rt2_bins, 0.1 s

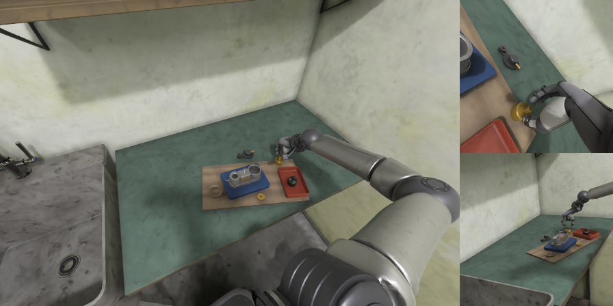R 456 -482 59, 0 0 -100, 98 -18 0, 25, tips 12 20 104, 20 58 105, 6 59 105, -8 34 55. Base. Head -30 48. Camera 118 -42 645, 58 -33 -74, -50 -87 0

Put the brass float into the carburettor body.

0 128 128 128 128 128 128 174 128 128 128 128 128 128 128 128 128 128 128 128 128 128 128 128 128
